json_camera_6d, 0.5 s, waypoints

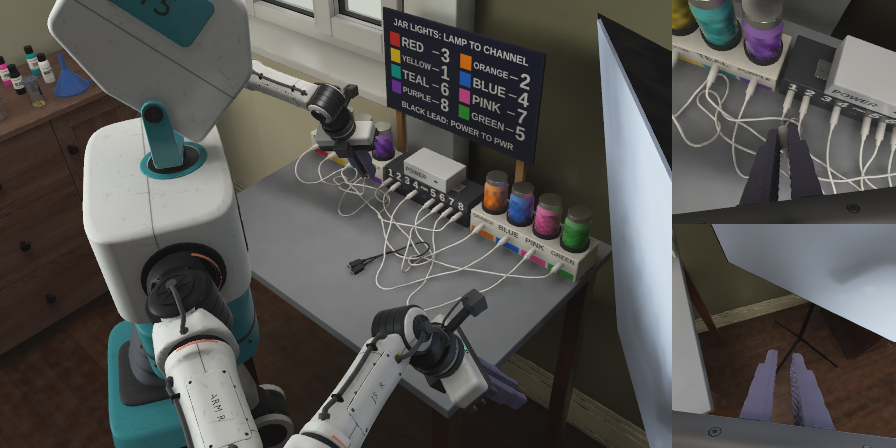R 260 250 1012, 69 44 58, 27 59 -76, 17. L 74 -124 1605, 36 47 80, 91 2 -42, 11. Base. Camera 1801, -9 -78 -62
{"right": {"position": [0.260, 0.250, 1.012], "rotation": [0.677, -0.678, -0.286, 0.265, 0.587, -0.765], "gripper": 0.017}, "left": {"position": [0.074, -0.124, 1.605], "rotation": [0.214, -0.881, 0.422, 0.908, 0.020, -0.418], "gripper": 0.011}, "base": [0.000, 0.000, 0.000]}

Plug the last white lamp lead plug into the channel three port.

{"right": {"position": [0.260, 0.250, 1.012], "rotation": [0.677, -0.678, -0.286, 0.266, 0.587, -0.764], "gripper": 0.017}, "left": {"position": [0.140, -0.084, 1.629], "rotation": [0.499, -0.866, 0.003, 0.693, 0.397, -0.602], "gripper": 0.000}, "base": [0.000, 0.000, 0.000]}
